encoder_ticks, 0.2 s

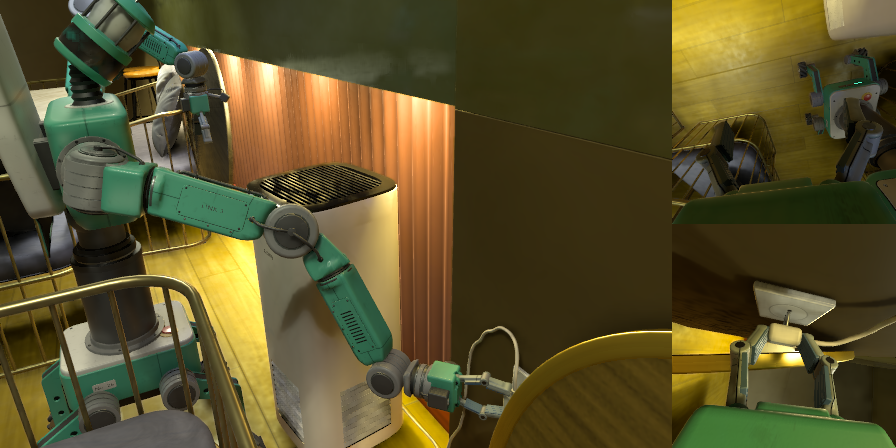R joints 75 22 -14 52 -144 -61 92, 597 -741 484, 63 -77 1, 0 1 100, 39. L joints 170 37 20 133 -46 -60 45, 330 305 801, 0 0 -100, 0 -100 0, 116. Torso joints 33. Base. Camera 43 -1335 1156, 36 85 -38, 91 -42 -6
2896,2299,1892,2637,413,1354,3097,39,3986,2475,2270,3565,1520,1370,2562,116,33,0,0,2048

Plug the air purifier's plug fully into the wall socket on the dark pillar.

2891,2298,1895,2617,420,1365,3085,30,3985,2474,2270,3565,1520,1370,2562,116,33,0,0,2048
